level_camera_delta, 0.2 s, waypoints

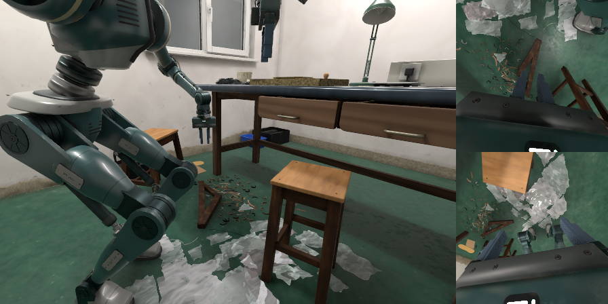R 105 -74 647, 0 100 0, -10 0 -100, 110. L -112 277 1035, 2 100 3, -100 2 -7, 21. Camera 768, 0 31 95, 100 -1 0

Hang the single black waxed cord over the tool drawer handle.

R500500500 L503519496502517498500
